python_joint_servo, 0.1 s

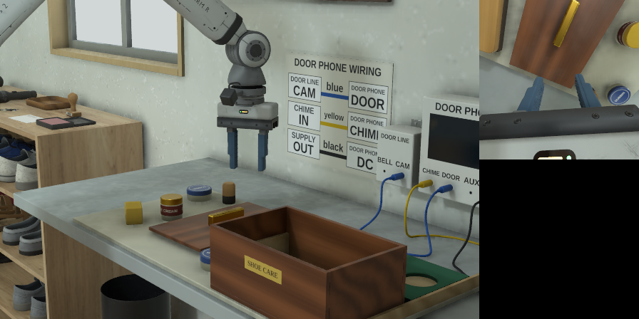R joints -2 40 90 0 50 -48, 653 22 124, 0 0 -100, -77 64 0, 47. Torso joints 574. Base. Camera 138 -1320 479, 34 91 -24, 94 -35 0
arm.servo_j([-0.038, 0.699, 1.569, -0.002, 0.875, -0.836])
arm.gripper.move(0.047)
torso.move(0.574)
base.move(0.000, 0.000, 0.000)

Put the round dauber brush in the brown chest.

arm.servo_j([-0.127, 0.731, 1.551, -0.002, 0.862, -0.730])
